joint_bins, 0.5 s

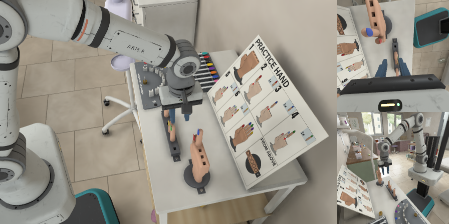R joints 8 17 107 0 55 -84, 536 -71 179, 1 -1 -100, -97 25 -1, 32. Torso joints 439. Camera 286 -492 817, 28 56 -78, 90 -44 1

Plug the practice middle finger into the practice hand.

118 136 143 127 105 139 74 128
